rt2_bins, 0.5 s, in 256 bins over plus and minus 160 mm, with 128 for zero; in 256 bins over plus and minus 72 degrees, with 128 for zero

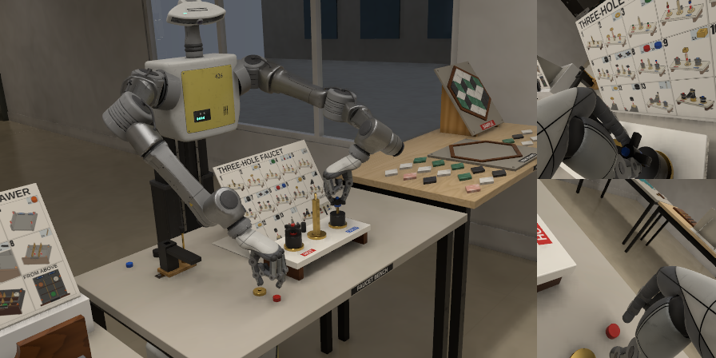R 750 -311 51, 0 0 -100, 91 41 0, 19, tips 14 26 134, 16 76 135, 7 46 80, -11 43 71. L 655 64 146, 0 0 -100, 66 75 0, 6, tips 16 -35 134, 17 -66 136, 7 -48 68, -11 -46 60. Base. Camera 1692 -1122 717, -72 63 -30, 67 74 -6

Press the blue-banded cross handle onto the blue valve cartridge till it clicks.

0 128 128 128 128 128 128 206 128 128 128 128 128 128 128 128 128 128 128 128 128 128 123 128 128 128 255 128 128 128 128 128 128 128 128 128 128 128 128 128 128 128
